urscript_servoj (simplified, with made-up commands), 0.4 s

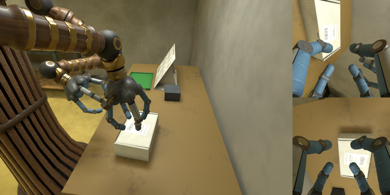R joints 41 99 -108 112 79 -66 -57, 685 -159 259, 22 -1 -98, -63 76 -15, 66, tips 0 -43 179, 43 0 179, 0 43 179, -42 0 179. L joints 26 54 -119 135 -16 -115 -40, 505 -32 229, 87 -2 -50, 37 70 61, 59, tips 0 40 179, 40 0 179, 0 -39 179, -40 0 178. Torso joints 443. Base. Camera 831 -591 659, -18 82 -55, 98 21 -1
right: servoj([0.7143, 1.7258, -1.8879, 1.9471, 1.3719, -1.1583, -0.9913])
right: rq_move(169)
right: set_thumb([0.000, -0.043, 0.179])
right: set_index([0.043, 0.000, 0.179])
right: set_middle([0.000, 0.043, 0.179])
right: set_ring([-0.042, 0.000, 0.179])
left: servoj([0.4560, 0.9350, -2.0800, 2.3635, -0.2775, -2.0067, -0.7029])
left: rq_move(178)
left: set_thumb([0.000, 0.040, 0.179])
left: set_index([0.040, 0.000, 0.179])
left: set_middle([0.000, -0.039, 0.179])
left: set_ring([-0.040, 0.000, 0.178])
set_torso([0.443])
set_base([0.000, 0.000, 0.0000])

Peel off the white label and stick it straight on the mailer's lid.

right: servoj([0.7100, 1.7236, -1.8899, 1.9410, 1.3763, -1.1615, -0.9942])
left: servoj([0.4547, 0.9344, -2.0808, 2.3614, -0.2781, -2.0074, -0.7030])
left: set_middle([0.000, -0.040, 0.179])
set_torso([0.444])
set_base([0.000, 0.000, -0.0004])
